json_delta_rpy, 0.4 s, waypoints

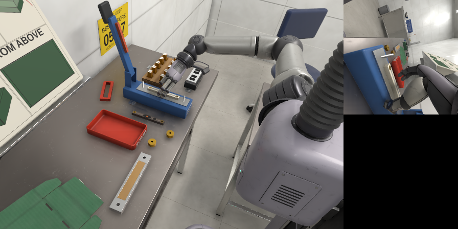R 436 -284 65, 42 26 -87, -7 96 25, 60, tips 13 1 104, 20 73 105, 5 73 105, -9 34 53. Base. Camera 186 395 645, 21 -69 -69, -92 -38 10

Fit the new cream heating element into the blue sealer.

{"arm": {"position": {"x": 0.3, "y": 0.0, "z": 0.6}, "rotation": {"roll": 0.1, "pitch": 0.0, "yaw": 0.0}, "grip": 0.69, "thumb": {"thumb_x": -0.2, "thumb_y": 4.4, "thumb_z": 1.1}, "index": {"index_x": -0.1, "index_y": 0.6, "index_z": -0.2}, "middle": {"middle_x": 1.0, "middle_y": 0.4, "middle_z": 0.0}, "ring": {"ring_x": 0.0, "ring_y": -0.3, "ring_z": 1.4}}, "base": {"forward": 0.1, "left": -0.1, "turn_left": 0.0}}
